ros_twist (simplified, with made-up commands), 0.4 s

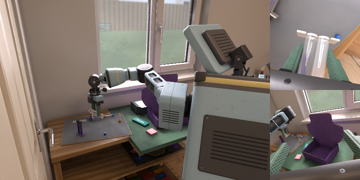R 395 -65 1179, 28 96 -7, 96 -28 -4, 110. L 184 723 929, -9 -5 -99, -50 -86 9, 45. Base. Camera -729 179 1484, 89 28 -36, 31 -95 1

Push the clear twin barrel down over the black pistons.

right_twist: {linear: {x: 0.000, y: 0.000, z: 0.000}, angular: {x: 0.00, y: 0.00, z: 0.00}}
right_gripper: {position: 0.110}
left_twist: {linear: {x: -0.053, y: 0.044, z: 0.018}, angular: {x: 0.34, y: 0.58, z: 0.14}}
left_gripper: {position: 0.036}
cmd_vel: {linear: {x: 0.000, y: 0.000}, angular: {z: 0.000}}
